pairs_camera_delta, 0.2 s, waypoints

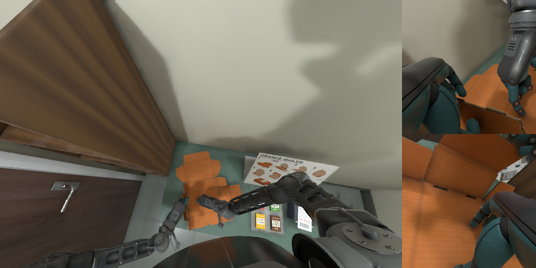R 26 439 873, 1 35 94, -95 -28 11, 42, tips 14 11 124, 15 91 126, 6 43 73, -10 41 64. L -92 402 780, 17 4 98, -43 90 4, 24, tips 18 -19 106, 16 -74 108, 6 -44 75, -10 -40 66. Base. Head -12 69. Camera 1810, 0 -36 -93

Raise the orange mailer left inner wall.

R: position x=+7 y=+4 z=+10 rotation rx=+0.6 ry=-0.1 rz=+0.3 grip=+9 thumb thumb_x=+2 thumb_y=-8 thumb_z=+1 index index_x=+0 index_y=+0 index_z=+0 middle middle_x=+0 middle_y=+0 middle_z=+0 ring ring_x=+0 ring_y=+0 ring_z=+0 | L: position x=-25 y=-7 z=-27 rotation rx=-2.1 ry=-0.9 rz=+0.3 grip=+1 thumb thumb_x=+1 thumb_y=+0 thumb_z=+1 index index_x=+0 index_y=+0 index_z=+0 middle middle_x=+0 middle_y=+0 middle_z=+0 ring ring_x=+0 ring_y=+0 ring_z=+0
